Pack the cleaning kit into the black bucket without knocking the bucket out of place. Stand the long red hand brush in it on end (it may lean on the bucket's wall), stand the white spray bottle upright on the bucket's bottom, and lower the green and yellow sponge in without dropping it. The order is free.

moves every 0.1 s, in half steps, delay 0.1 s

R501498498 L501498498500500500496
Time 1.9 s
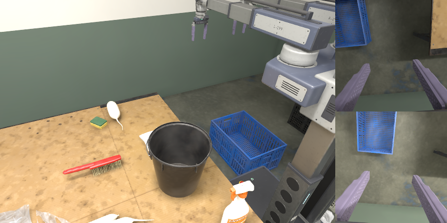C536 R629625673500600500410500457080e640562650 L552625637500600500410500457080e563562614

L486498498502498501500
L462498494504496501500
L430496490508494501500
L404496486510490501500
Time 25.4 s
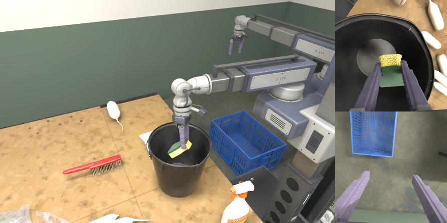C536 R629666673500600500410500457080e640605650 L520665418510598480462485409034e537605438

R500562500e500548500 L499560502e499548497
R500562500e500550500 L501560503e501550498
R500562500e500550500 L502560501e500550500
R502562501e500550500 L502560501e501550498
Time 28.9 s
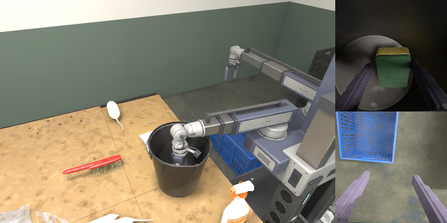C536 R629719673500600500410500457080e640656650 L519717418511597479461485409072e537656439

hold
hold
hold
L499498502
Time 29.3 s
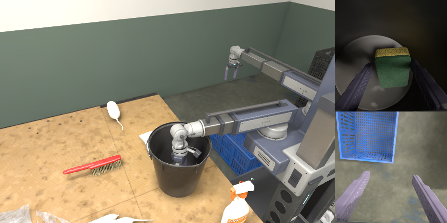C536 R629719673500600500410500457080e640656650 L520717418511597479461485409072e537656439

hold
hold
hold
L502498501500500500508
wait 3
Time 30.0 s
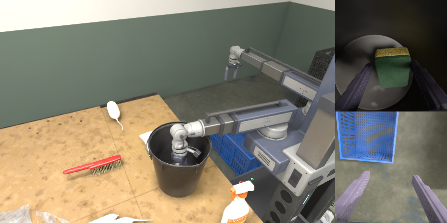C536 R629719673500600500410500457080e640656650 L519717418511597479461485409072e537656439

hold
hold
hold
hold
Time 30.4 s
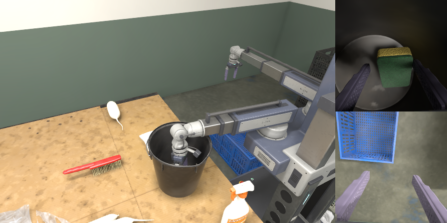C536 R629719673500600500410500457080e640656650 L519717418511597479461485409080e537656439

hold
R500498500 L500496500
R500488500e500490500 L500488500e500490500
R500472500e500474500 L500472500e500474500
R502460501e500460500 L502458501e500460500
R502458501e500460500 L502458501e500460500
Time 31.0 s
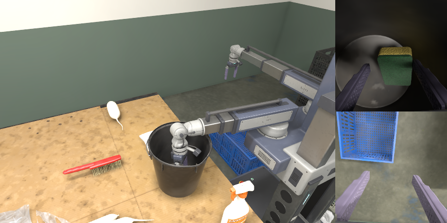C536 R629716673500600500410500457080e640654650 L519714418511597479461485409080e537654439

R502472501e500472500 L502470501e500472500
hold
hold
hold
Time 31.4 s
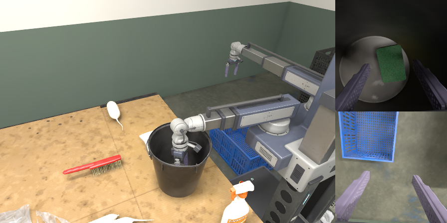C536 R629711673500600500410500457080e640649650 L519710418511597479461485409080e537649439

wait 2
R502496501 L500496500
R502488501e500490500 L500488500e501490498
R502476501e500478500 L502476501e501478498
R500462500e500464500 L502462501e500464500
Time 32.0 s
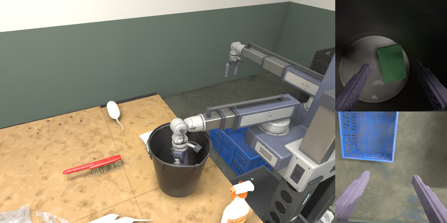C536 R629711673500600500410500457080e640648650 L519709418511597479461485409080e537648439

R500450500e500456500 L502450501e499456502
R500440500e500450500 L500440500e497450503
R502434501e500450500 L502434501e496450505
R502434501e500450500 L502434501e497450503
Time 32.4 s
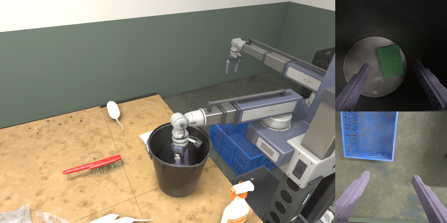C536 R629703673500600500410500457080e640640650 L519701418511597479461484409080e537640439

R502436501e500450500 L502436501e499450502
R500434500e500450500 L500436500e498450499
R500436500e500450500 L500436500e500450500
R500436500e500450500 L500438500e500450500
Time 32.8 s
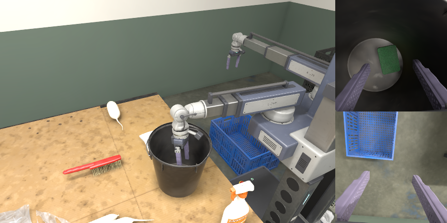C536 R629693673500600500410500457080e640630650 L519691418511597478461484409080e537630439

R502434501e500450500 L502436501e500450500
R502436501e500450500 L502438501e500450500
R502436501e500450500 L502436501e500450500
R502438501e500450500 L502438501e500450500
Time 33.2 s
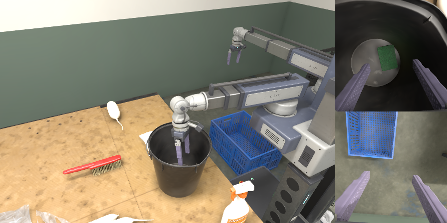C536 R629683673500600500410500457080e640620650 L519681418511597478461484409080e537620439

R502436501e500450500 L502438501e500450500
R502436501e500450500 L502438501e500450500
R500438500e500450500 L500438500e500450500
R500444500e500450500 L500444500e501450498
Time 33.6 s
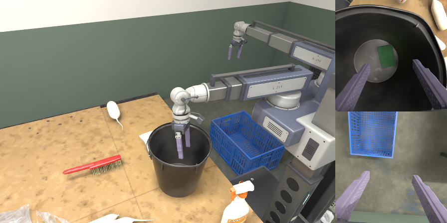C536 R629673673500600500410500457080e640610650 L519671418511597478461484409080e537610439

R500454500e500456500 L500454500e501456496
R502470501e500470500 L502470501e503470497
hold
hold
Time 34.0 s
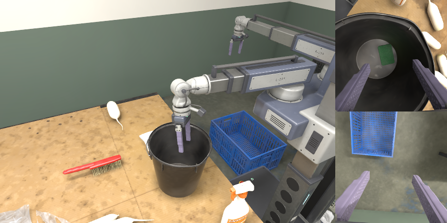C536 R629664672500600500410500457080e640601650 L519663418511597479461485409080e537601439

hold
hold
L516494478497500495500
L534492454495498488500
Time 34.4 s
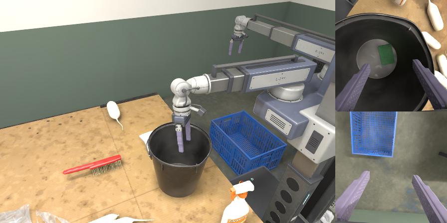C536 R629664673500600500410500457080e640601650 L519663418511597479461485409080e537601439

L555486427492496480500
L568482413489496475500
L581478404490496472500
L587474406491496470500
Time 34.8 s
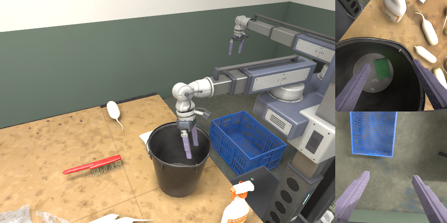C536 R629664673500600500410500457080e640601650 L528661406522594475461485409080e538601431

L590470411493494468500
L592468416493492468500
L597464420495490469500
L599462427496490467500
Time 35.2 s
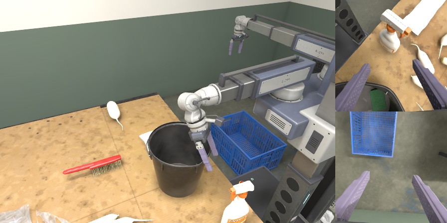C536 R629664673500600500410500457080e640601650 L546656389542587473462489408080e542601418

L601458434498488468500
L599458440500488468500
L584464454502490473500
L562470470502492480500
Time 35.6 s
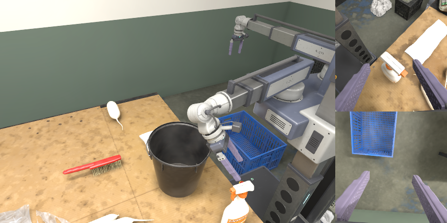C536 R629664672500600500410500457080e640601650 L565649376561576476468496405080e548601406

L534482486
L514490496499498496500
hold
hold
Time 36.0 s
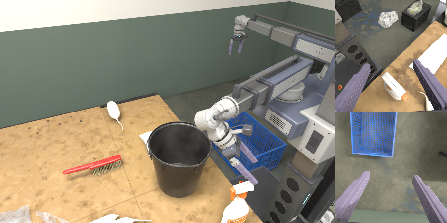C536 R629664672500600500410500457080e640601650 L574646372568570480471500404080e551601401

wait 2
L503498503
L506498506500498500500
L506498506
hold
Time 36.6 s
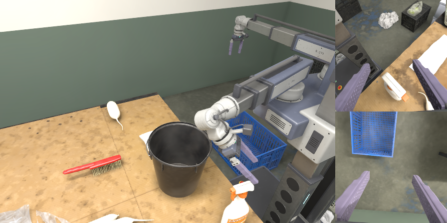C536 R629664672500600500410500457080e640601650 L574646372568570480472500404080e551601401

hold
hold
R499502502 L502502501
R499512502e500514500 L502512501e502514501
R500528500e500530500 L502528501e502530501
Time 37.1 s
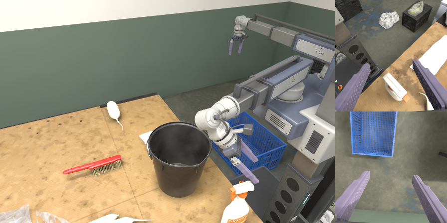C536 R629664673500600500410500457080e640602650 L574646373569570480472500404080e551602401

R502546501e500542500 L502544501e503542499
R502558501e500550500 L502558501e504550499
R501562503e500550500 L500562500500500500500e506550500
R502562501e500550500 L499558502e504550499
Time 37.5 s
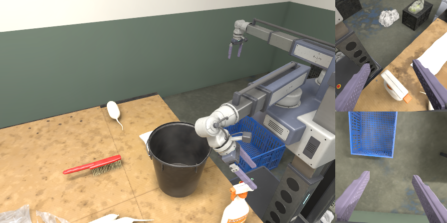C536 R629673673500600500410500457080e640609650 L575655372568571480472500404080e551609401

R502560501e500550500 L499556502e502550501
R500562500e500550500 L501556503e502550501
R499562502e500550500 L502556501e502550501
R499562502e500550500 L502554501e502550501
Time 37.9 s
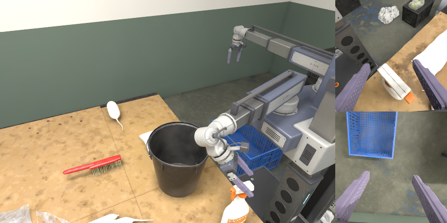C536 R629683673500600500410500457080e640619650 L574665373567572481472500404080e552619401

R502558501e500550500 L502550501e498550499
R502548501e500548500 L501540503e495548503
R502530501e500532500 L499524502e495532503
hold
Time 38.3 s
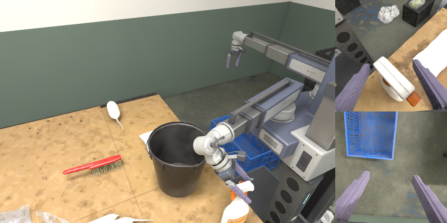C536 R629692673500600500410500457080e640629650 L575674373568570480472500404080e552629401

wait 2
L502498501
hold
L502498501500500500460
L502498501500500500460
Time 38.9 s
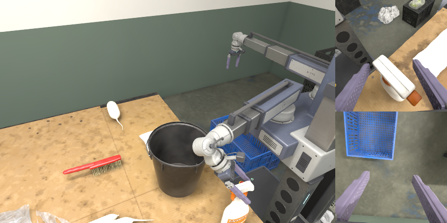C536 R629693673500600500410500457080e640630650 L574674373568570480472500404080e551630401

L502498501500500500460
hold
L500498500500500500460
L500500500500500500460
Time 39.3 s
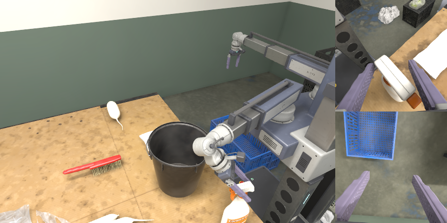C536 R629693673500600500410500457080e640630650 L575674373568570480472500404060e551630401

L500498500500500500490
L502498501500500500490
L500498500500500500475
hold
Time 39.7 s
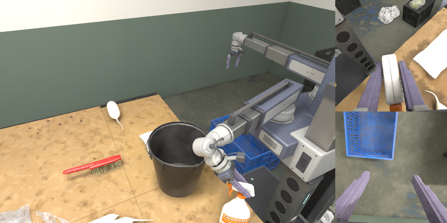C536 R629693673500600500410500457080e640630650 L575674372568570481473500404025e551630401

hold
hold
hold
hold
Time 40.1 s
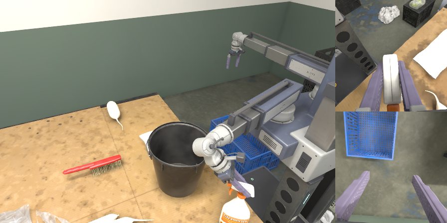C536 R629693673500600500410500457080e640630650 L574674372568570481473500404024e551630401

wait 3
R500494500 L501492503
R500486500e500486500 L501484503e501486503
R502476501e500476500 L502474501e501476503
R503466503e500466500 L502464501e499466502
R501456503e500458500 L499450502e497458503
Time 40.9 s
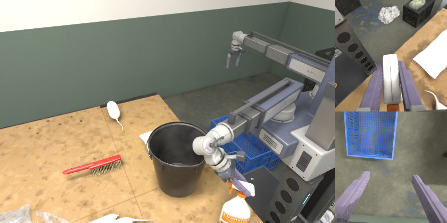C536 R629691672500600500410500457080e640628650 L574672372568570481472500404024e551628401

R501448503e500452500 L499442502e495452503
R502440501e500450500 L499436502e492450504
R502436501e500450500 L501432503e494450504
R502436501e500450500 L501434503e494450504
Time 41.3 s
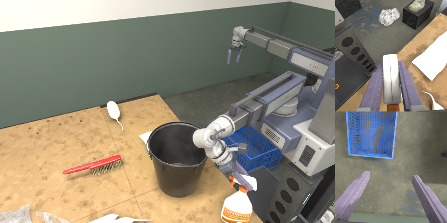C536 R629682673500600500410500457080e640619650 L574663372569570480472500404024e551619401

R501436503e500450500 L501436503e497450503
R501436503e500450500 L502440501e499450502
R502438501e500450500 L502440501e499450502
R502438501e500450500 L502440501e499450502
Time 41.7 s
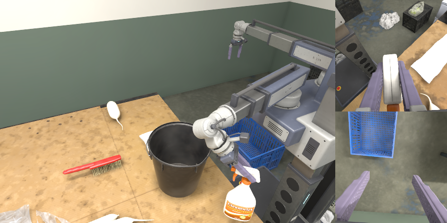C536 R629672673500600500410500457080e640609650 L574652372570569480472500404024e550609401

R502438501e500450500 L501440503e499450502
R501438503e500450500 L501440503e499450502
R501438503e500450500 L501440503e499450504
R501438503e500450500 L501440503e497450501
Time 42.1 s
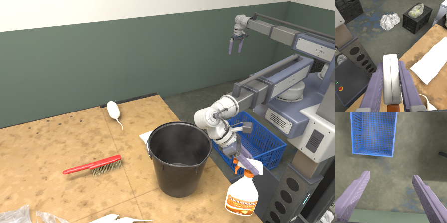C536 R629662672500600500410500457080e640599650 L574642372570569480472500404024e550599401

R502438501e500450500 L501440503e497450501
R502434501e500450500 L499436502e497450503
R502436501e500450500 L499438502e497450501
R501438503e500450500 L501440503e497450501
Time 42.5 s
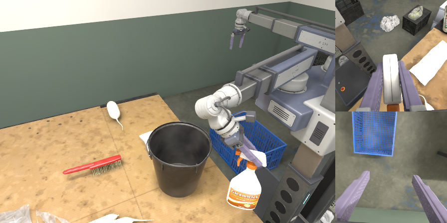C536 R629652672500600500410500457080e640589650 L574632373570569480472500404024e550589401

R501436503e500450500 L501440503e499450502
R502436501e500450500 L502438501e499450502
R502438501e500450500 L502438501e497450501
R502436501e500450500 L502440501e499450502
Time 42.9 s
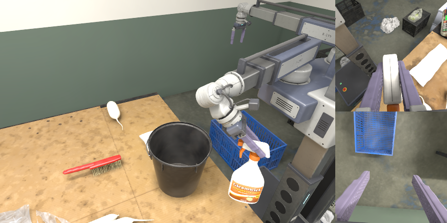C536 R629642672500600500410500457080e640579650 L574622372570569480472500404024e550579401

R501436503e500450500 L501438503e499450502
R503438503e500450500 L501440503e499450502
R503442503e500450500 L501444503e501450503
R504448501e500450500 L501450503e504450501
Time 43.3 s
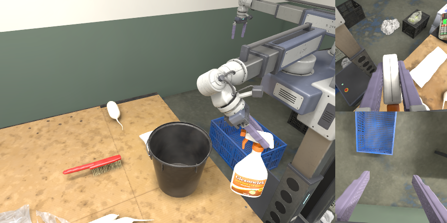C536 R629632672500600500410500457080e640569650 L574612372570569480472500404024e550569401

R502456501e500458500 L501458503e504458501
R502472501e500472500 L501470503e504472501
R501488503e500488500 L501482503e502488501
hold
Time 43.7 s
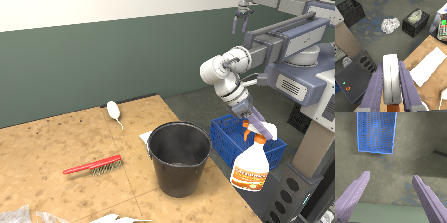C536 R629623672500600500410500457080e640561650 L574605372569570481473500404024e551561401

hold
hold
hold
L481496515499508502500
L459498531499516502500
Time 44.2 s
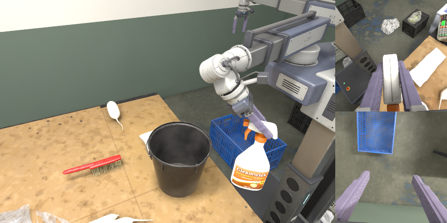C536 R629623672500600500410500457080e640560650 L574604373569570481473500404024e551560401

L432498554499524502500
L419496568501528503500
L413496579502530501500
L417496582502532501500
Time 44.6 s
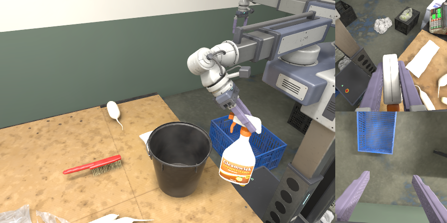C536 R629623672500600500410500457080e640560650 L563605381565570471459500409024e544560412

L422496586500532500500
L427496590500532500500
L432496594500532500500
L437496597502532501500
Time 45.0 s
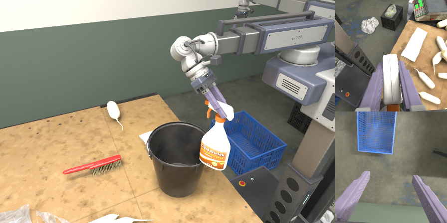C536 R629623672500600500410500457080e640560650 L547605396557570458441500420024e535560432

L440496600500532500500
L445494604500532500500
L451494606500532500500
L458496604502530501500
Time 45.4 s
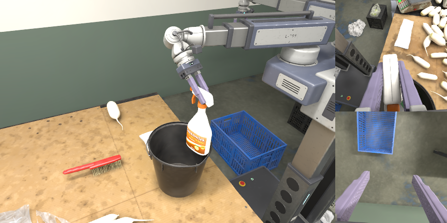C536 R629623673500600500410500457080e640560650 L534605415547570446424500434024e530560453

L469496589502524501500
L481496565502518501500
L491494533500510500500
hold
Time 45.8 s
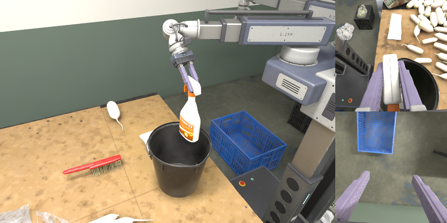C536 R629623673500600500410500457080e640560650 L527605433537570439414500448024e529560470

hold
hold
hold
R502500501 L504498501
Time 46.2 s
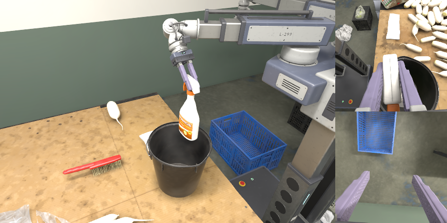C536 R629623673500600500410500457080e640560650 L526605434536570438413500450024e529560472

R502506501e500508500 L504504501e500508500
R502516501e500518500 L504514501e499518502
R502528501e500530500 L502524501e499530502
R502538501e500538500 L501534503e499538502
R503546499e500544500 L501542503e500544500
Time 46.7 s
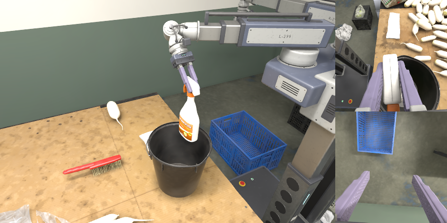C536 R629626673500600500410500457080e640563650 L526607434536570439413500450024e529563472

R503554499e500548500 L501552503e501548498
R504562501e500550500 L502558501e504550495
R504562501e500550500 L502558501e503550497
R504562501e500550500 L502554501e503550499
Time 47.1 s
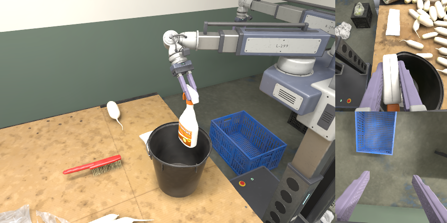C536 R629635673500600500410500457080e640572650 L526617434535571439413500450024e529572471

R502560501e500550500 L503552503e500550500
R502562501e500550500 L503554503e502550501
R502562501e500550500 L502552501e500550500
R503562499e500550500 L502552501e500550500
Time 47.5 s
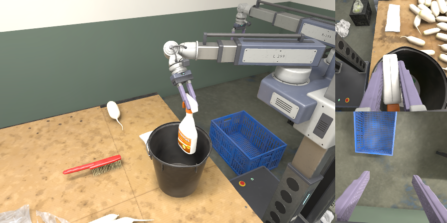C536 R629645673500600500410500457080e640582650 L526627434535571440413500450024e530582471

R503562499e500550500 L502552501e500550500
R502562501e500550500 L501552503e500550500
R502562501e500550500 L501552503e500550500
R502562501e500550500 L502552501e500550500
